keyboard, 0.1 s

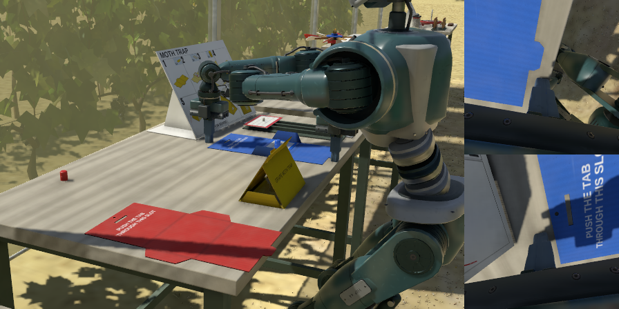R -61 491 1706, 0 100 1, 91 0 -41, 0. L 301 491 1543, 1 100 0, 91 -1 -40, 0. Base. Camera 503, 1 30 95, 100 -2 0

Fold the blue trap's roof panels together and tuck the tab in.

R> d3 s2 L> a3 w1
